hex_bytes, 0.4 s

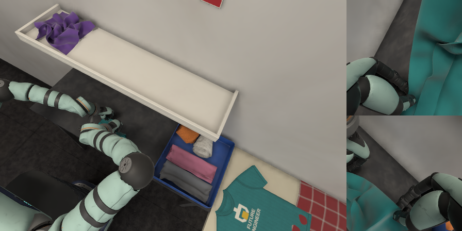R -174 835 329, 0 100 0, 57 0 82, 0, tips 12 36 103, 17 47 105, 4 46 104. L -245 938 438, -7 100 -5, -82 -9 -56, 0, tips 14 -36 103, 16 -47 105, 3 -46 104. Base. Camera 1776, 10 89 45, 99 -12 0

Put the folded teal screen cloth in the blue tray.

80D83082D80C7FC74FFFF80080080080080080080080080071D8FA6C687781071CFFF8008008007FD8167F9800800800800800800
